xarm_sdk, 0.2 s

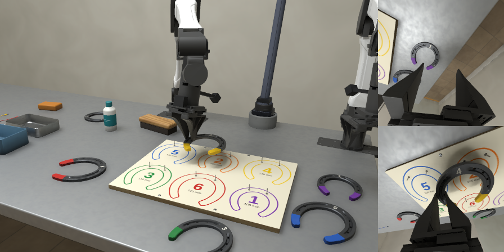R 367 -109 55, 26 -2 -97, 6 100 -1, 18. L 295 320 93, 7 2 -100, -35 94 0, 75. Camera 1122 270 404, -83 -42 -35, -46 89 1
right.set_servo_cartesian([367.3, -108.6, 55.4, -179.4, 14.9, 176.8])
right.set_gripper_position(208)
left.set_servo_cartesian([295.2, 319.7, 92.7, -179.9, 4.2, -159.4])
left.set_gripper_position(850)

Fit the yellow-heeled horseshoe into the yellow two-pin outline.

right.set_servo_cartesian([364.8, -63.0, 53.2, -179.3, 14.8, 176.8])
right.set_gripper_position(95)
left.set_servo_cartesian([295.4, 319.7, 92.8, -179.9, 4.2, -159.4])
left.set_gripper_position(849)
